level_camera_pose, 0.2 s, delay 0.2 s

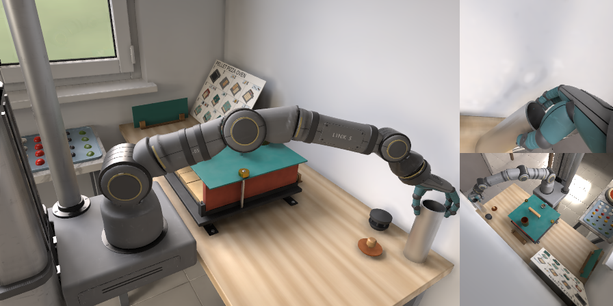R 492 453 579, 20 98 -4, 96 -20 -18, 45, tips 13 8 105, 18 66 105, 3 65 105. Base. Camera 601, 2 48 88, 100 -4 0
R623613395520598496596480482045t500500500i500500500m500500500 B500500500

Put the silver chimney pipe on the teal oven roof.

R622596395520598496596479482030t501525496i500483497m501490498
